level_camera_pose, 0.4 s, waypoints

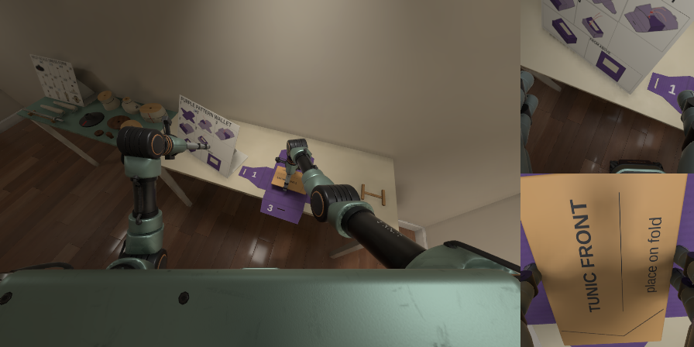R 149 769 470, 0 100 -1, 36 0 93, 115, tips 0 -68 146, 12 64 147, -12 64 147. L -269 475 423, 0 77 64, 100 0 0, 126, tips 0 75 145, 12 -74 147, -12 -74 147. Base. Head 0 57. Camera 817, 0 84 54, 100 0 0
R537692368500600499536500593115t500500500i500500500m500500500 L433619356500577564600500500126t500500500i500500500m500500500 B500500500 E500500

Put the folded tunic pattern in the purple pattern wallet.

R537698368500600500536500593100t500515503i500488502m500489502 L433619355500577564600500500126
